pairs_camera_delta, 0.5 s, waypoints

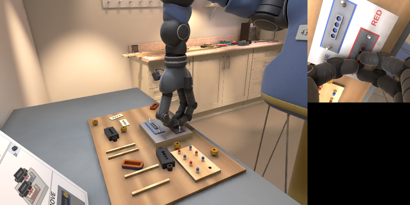R 70 65 588, 6 93 36, 72 -29 63, 0, tips 0 -12 158, 15 10 160, -15 8 159. Camera 319, -6 -93 -36

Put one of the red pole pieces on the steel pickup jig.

position x=+0 y=+3 z=+2 thumb thumb_x=+0 thumb_y=-1 thumb_z=+0 index index_x=+0 index_y=+1 index_z=+0 middle middle_x=+0 middle_y=+0 middle_z=+0
